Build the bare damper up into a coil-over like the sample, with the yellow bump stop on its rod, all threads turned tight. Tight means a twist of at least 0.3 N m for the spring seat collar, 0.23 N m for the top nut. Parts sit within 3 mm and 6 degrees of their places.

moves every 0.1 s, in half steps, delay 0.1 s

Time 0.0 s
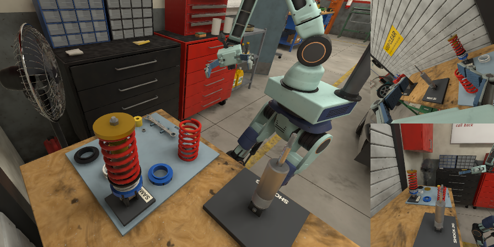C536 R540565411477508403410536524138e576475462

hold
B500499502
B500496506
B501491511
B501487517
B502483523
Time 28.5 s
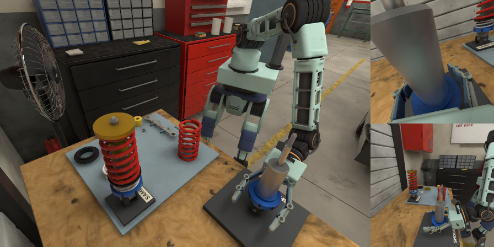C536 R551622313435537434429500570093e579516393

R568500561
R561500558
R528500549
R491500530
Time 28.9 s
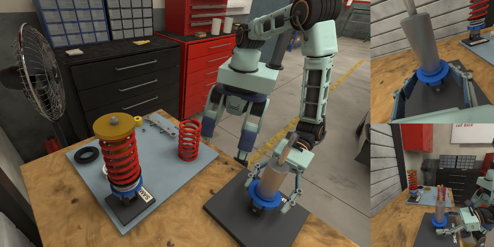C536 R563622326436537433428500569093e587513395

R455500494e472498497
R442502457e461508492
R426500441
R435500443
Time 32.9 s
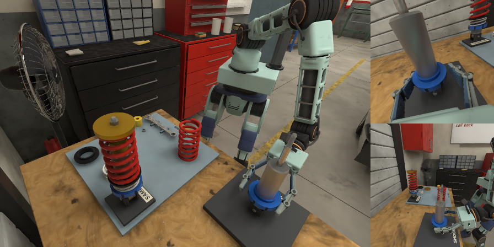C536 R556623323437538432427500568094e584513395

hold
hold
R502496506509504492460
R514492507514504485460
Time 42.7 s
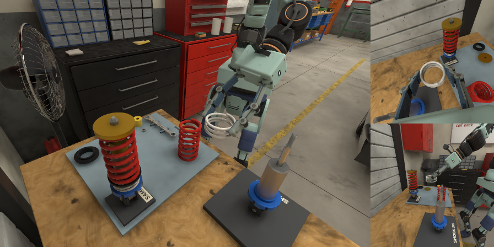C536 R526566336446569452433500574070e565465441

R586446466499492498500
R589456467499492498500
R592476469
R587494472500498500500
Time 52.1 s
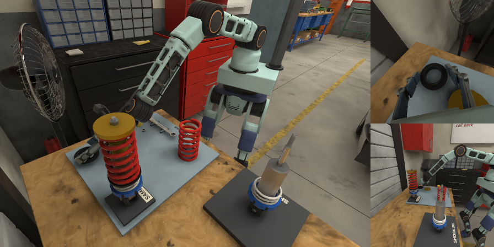C536 R415632371426568502503500600082e514525414

R500500500500500500460
R500500500500500500460
R500500500500500500460
R500502500500500500490
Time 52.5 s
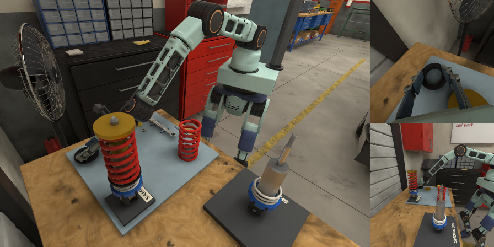C536 R415632371426568502503500600056e515525414

R500502500500500500490
R500502500500500500490
R500498500
R502478499
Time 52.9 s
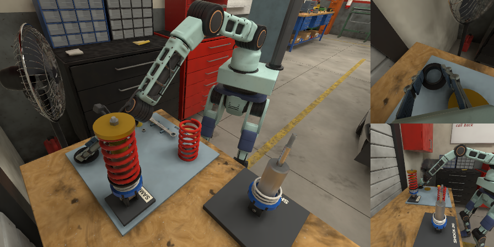C536 R415632371426568502503500600056e515524414

R509452499500498500500
R533434495500494500500e519430514
R557430491500490500500
R576438487502488499500
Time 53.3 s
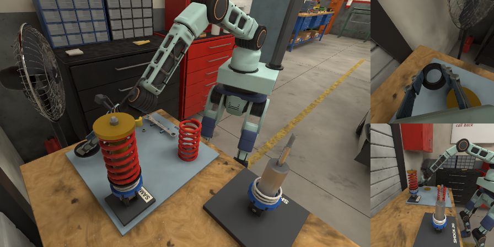C536 R422619370426568498498501600056e519511416

R586446485502486499500
R590452487500484500500
R590452487500484500500
R590454487502484499500
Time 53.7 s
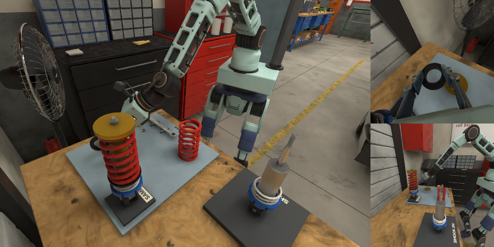C536 R441608367427568489486501599056e532494417

R589454486502484499500
R591454484500486500500
R591452482500486500500
R589454481500484500500
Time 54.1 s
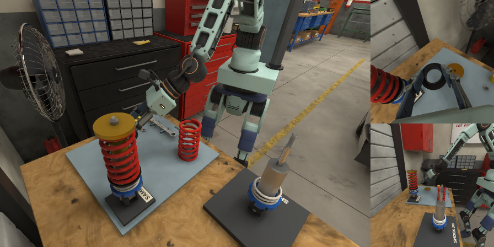C536 R461597363429568481475501597056e544482423

R588452480502484499500
R586454478502484499500
R589452474500484500500
R587454472500484500500
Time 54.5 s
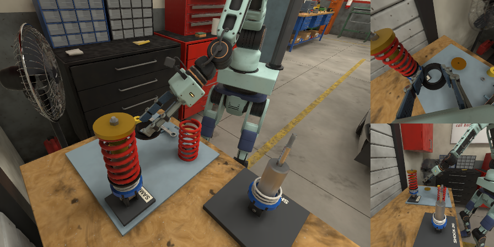C536 R478588359432568473464500593056e551475428

R586452471500484500500
R585452469502484499500
R584452467502484499500
R585454465500484500500
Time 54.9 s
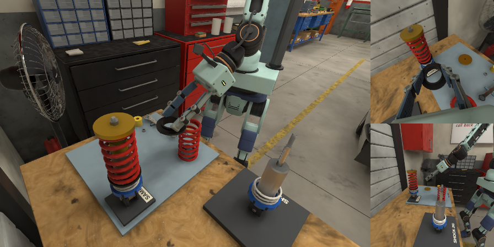C536 R497578353435568465453500588056e560468436

R584454463500484500500
R581454462500484500500
R580452461500484500500
R583452458500482500500
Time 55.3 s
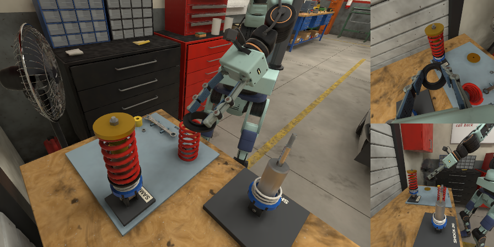C536 R515567344440568458442500582056e565465442

R582454461500484500500
R580454461500484500500
R584454460500484500500
R585462462500486500500
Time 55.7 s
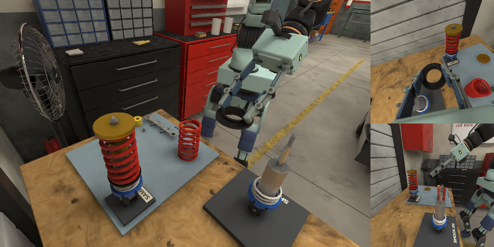C536 R535556335446568450432500573056e570463445

R591470460499488498500
R591486463499492498500
R585500469
R566506477
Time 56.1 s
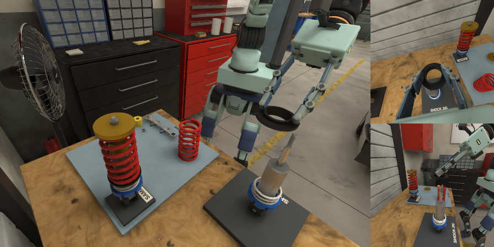C536 R555552327449568447428500569056e573465441

R546506486
R520502494
R504500499
hold
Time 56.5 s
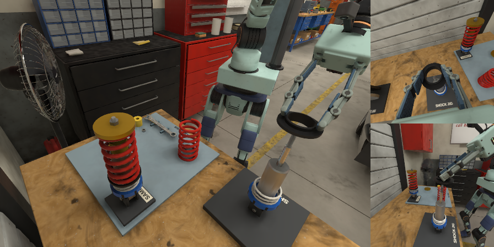C536 R561553325449568447428500569056e575466438

hold
hold
R498522497
R498548494
R501576494
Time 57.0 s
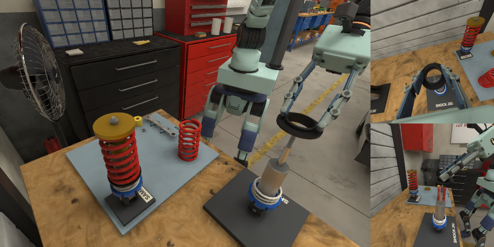C536 R560556325449568447428500569056e575467436

R502590496e499526455
R499588498
R497578499
R500562500
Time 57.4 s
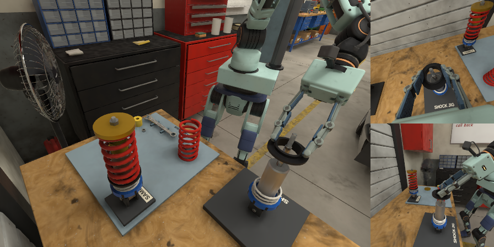C536 R560575324449568447428500569056e575473426

R500554500
R500566500
R499580498
R498582497
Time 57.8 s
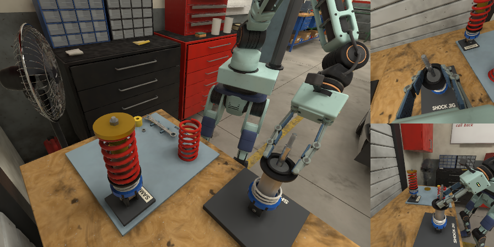C536 R561589324450568447428500569056e577479419

R498570497
R499552496500500500500
R499536496
R499516496
